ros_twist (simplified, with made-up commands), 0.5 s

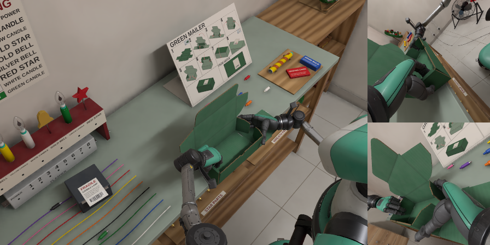R 454 -280 51, 24 97 -9, 97 -24 -2, 96, tips 15 -29 114, 21 123 113, 4 120 116, -12 120 114, -26 111 98. L 499 -64 49, 10 -14 -98, 34 94 -10, 19, tips 15 -29 122, 22 -64 125, 5 -62 126, -10 -44 57, -22 -42 51. Base. Camera 221 587 1142, 33 -55 -76, -86 -51 0

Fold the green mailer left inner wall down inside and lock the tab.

right_twist: {linear: {x: 0.000, y: 0.000, z: 0.000}, angular: {x: 0.00, y: 0.00, z: 0.00}}
right_gripper: {position: 0.096}
right_thumb: {thumb_x: 0.000, thumb_y: 0.000, thumb_z: 0.000}
right_index: {index_x: 0.000, index_y: 0.000, index_z: 0.000}
right_middle: {middle_x: 0.000, middle_y: 0.000, middle_z: 0.000}
right_ring: {ring_x: 0.000, ring_y: 0.000, ring_z: 0.000}
right_little: {little_x: 0.000, little_y: 0.000, little_z: 0.000}
left_twist: {linear: {x: 0.004, y: 0.008, z: -0.002}, angular: {x: 0.00, y: 0.00, z: 0.00}}
left_gripper: {position: 0.019}
left_thumb: {thumb_x: 0.000, thumb_y: 0.014, thumb_z: 0.004}
left_index: {index_x: 0.003, index_y: 0.013, index_z: 0.000}
left_middle: {middle_x: 0.001, middle_y: 0.007, middle_z: -0.002}
left_ring: {ring_x: 0.000, ring_y: 0.008, ring_z: 0.017}
left_little: {little_x: -0.001, little_y: 0.006, little_z: 0.016}
cmd_vel: {linear: {x: 0.000, y: 0.000}, angular: {z: 0.000}}
